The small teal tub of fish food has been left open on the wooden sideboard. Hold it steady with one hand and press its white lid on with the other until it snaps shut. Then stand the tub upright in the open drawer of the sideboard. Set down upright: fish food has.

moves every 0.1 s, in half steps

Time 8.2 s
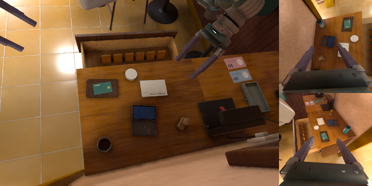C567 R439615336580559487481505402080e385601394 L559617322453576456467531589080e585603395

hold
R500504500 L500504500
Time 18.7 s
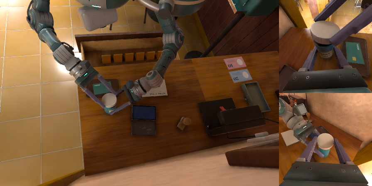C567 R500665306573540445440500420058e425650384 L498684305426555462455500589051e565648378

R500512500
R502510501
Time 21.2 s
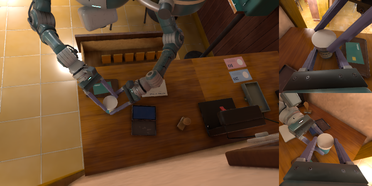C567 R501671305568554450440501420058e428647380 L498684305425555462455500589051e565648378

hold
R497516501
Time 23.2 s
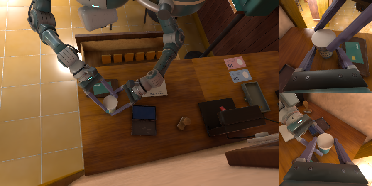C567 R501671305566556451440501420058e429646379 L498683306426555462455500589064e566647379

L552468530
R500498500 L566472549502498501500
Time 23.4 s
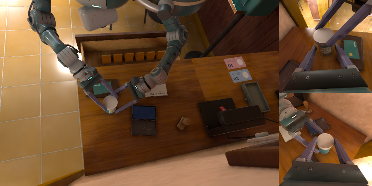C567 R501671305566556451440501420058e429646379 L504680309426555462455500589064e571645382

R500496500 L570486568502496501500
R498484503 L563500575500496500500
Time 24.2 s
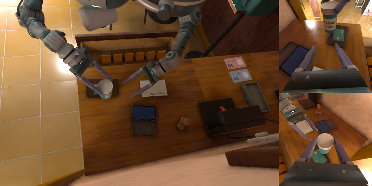C567 R495661322574556463454500411058e416647383 L518680326427555460452500588064e582636401

R457502616500462500500
R454504616501460498500 L500500500
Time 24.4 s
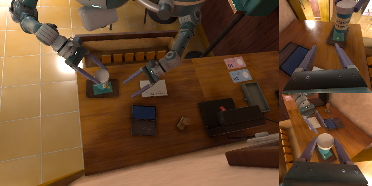C567 R490661333578556472466500406058e408647388 L518680326427555460452500588064e582636401

R454502616501462498500
R453502615501462498500e444496559
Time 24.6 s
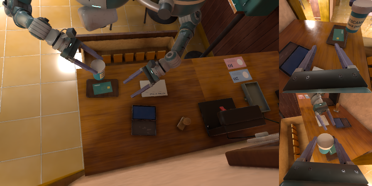C567 R485661345581556482479500402058e401647394 L518680326427555460452500588064e582636401

R453502615500462500500
R455508612500462500500
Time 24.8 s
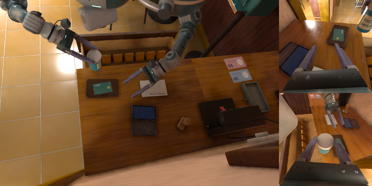C567 R482661354583555490488500401058e396646400 L518680326427555460452500588064e582636401

R458520607501464498500
R469540587501472498500
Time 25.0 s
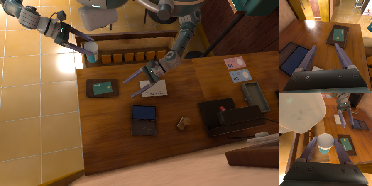C567 R476663368583555503504500400058e391645406 L518680326427555460452500588064e582636401

R484562561501480498500
R497578537
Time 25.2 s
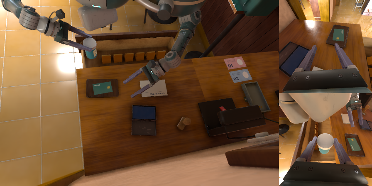C567 R474666373583555508510500400058e390645411 L518680326427555460452500588064e582636401

R507586519500496500500
R511586509
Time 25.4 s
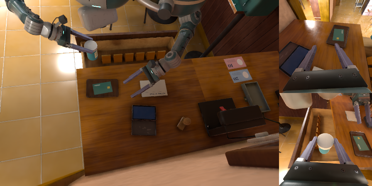C567 R475677377583554511513500401058e391647414 L518680326427555460452500588064e582636401

R511586505
R511586505
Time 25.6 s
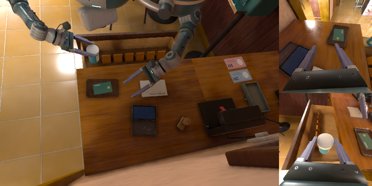C567 R476684377583554511513500401058e394649416 L518680326427555460452500588064e582636401

R510586507
R508582506
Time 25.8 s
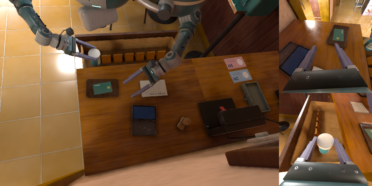C567 R477695378583554511513500401058e397652417 L518680326427555460452500588064e582636401

R509578504
R508566503
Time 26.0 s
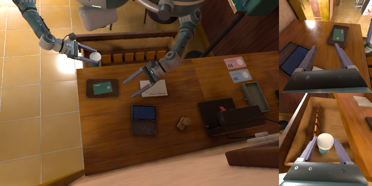C567 R478701378583555511513500401058e400654417 L518680326427555460452500588064e582636401

R503546502
R499526502
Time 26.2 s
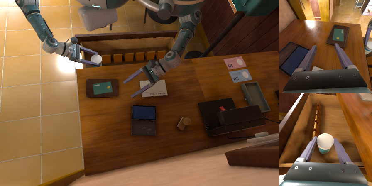C567 R479709379583555511513500401058e402656417 L518680326427555460452500588064e582636401

R498510499
hold
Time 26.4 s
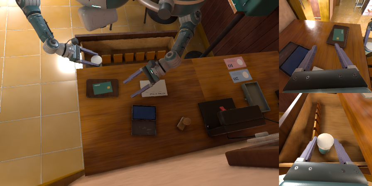C567 R478710379583555511513500401058e403656417 L518680326427555460452500588064e582636401

R500500500
R500500500
hold
R500502500
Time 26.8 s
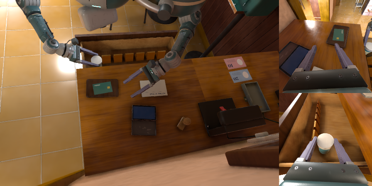C567 R478710379583555511513500401058e403656417 L518680326427555460452500588064e582636401

R500506500
R500508500
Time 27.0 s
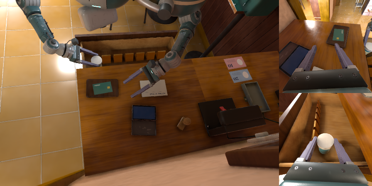C567 R478711379583555511513500401058e403656417 L518680326427555460452500588064e582636401

R501506498
R498506499
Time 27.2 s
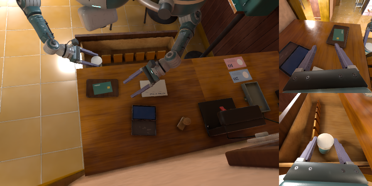C567 R479711379583555511513500401058e403656416 L518680326427555460452500588064e582636401

R500500500
hold
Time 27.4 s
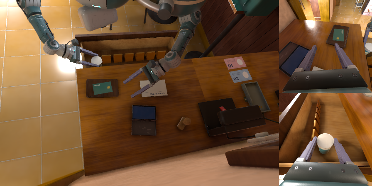C567 R479711379583555511513500401058e403656416 L518680326427555460452500588064e582636401

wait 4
R500500500500500500512
R498500499
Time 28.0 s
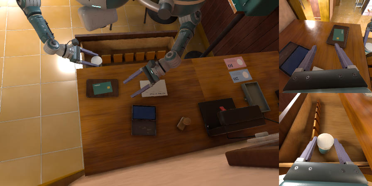C567 R479711379583555511513500401058e403656416 L518680326427555460452500588064e582636401

hold
hold
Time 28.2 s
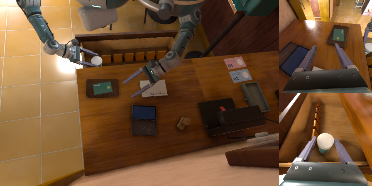C567 R478711379583555511513500401068e403656416 L518680326427555460452500588064e582636401

hold
R496494499
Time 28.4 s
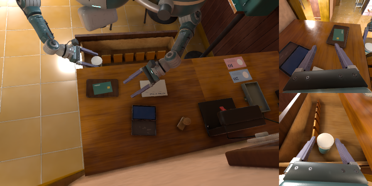C567 R478711379583555511513500401070e403656416 L518680326427555460452500588064e582636401

R488486499
R475468498
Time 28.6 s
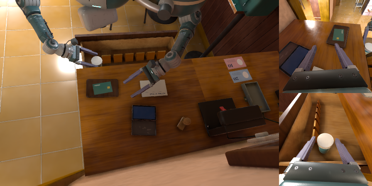C567 R477710379583555511513500401070e402656417 L518680326427555460452500588064e582636401

R463448495
R456426490
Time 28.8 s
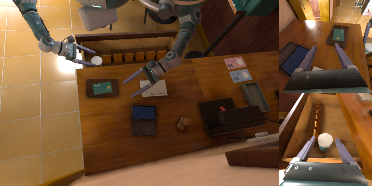C567 R474705378583555510513500401070e398653417 L518680326427555460452500588064e582636401

R458410487
R469404485
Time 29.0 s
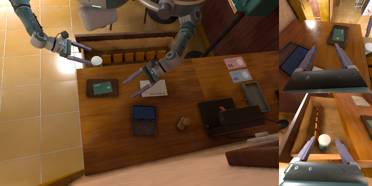C567 R469696377583555510513500401070e393649418 L518680326427555460452500588064e582636401

R479410484
R486428488
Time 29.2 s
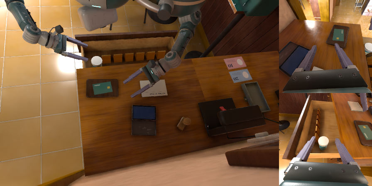C567 R467687375583555510513500401070e390646417 L518680326427555460452500588064e582636401

R491452492
R498474496
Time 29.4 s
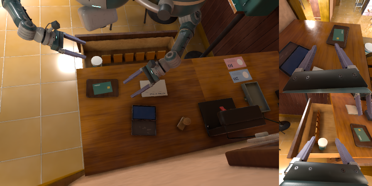C567 R466682374583555510513500401070e388644416 L518680326427555460452500588064e582636401

hold
hold
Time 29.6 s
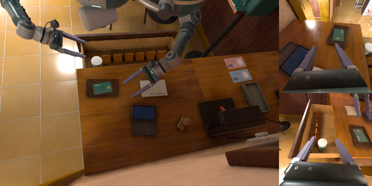C567 R466680374583555510513500401070e388644415 L518680326427555460452500588064e582636401

R500500500
hold
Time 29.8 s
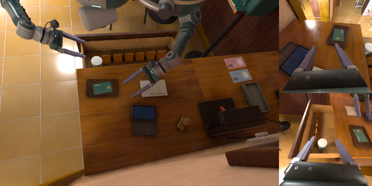C567 R466680374583555510513500401070e388644415 L518680326427555460452500588064e582636401

hold
hold
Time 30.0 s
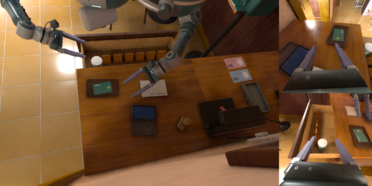C567 R466680374583555510513500401070e388644415 L518680326427555460452500588064e582636401

hold
hold
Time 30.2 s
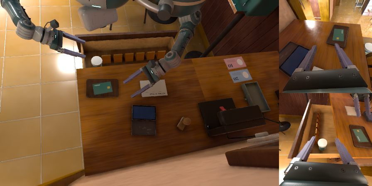C567 R466680374583555510513500401070e388644415 L518680326427555460452500588064e582636401

hold
hold
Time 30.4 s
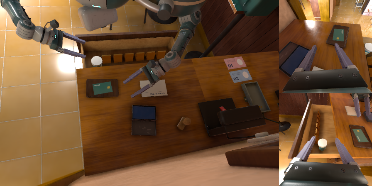C567 R466680374583555511513500401070e388644415 L518680326427555460452500588064e582636401

done
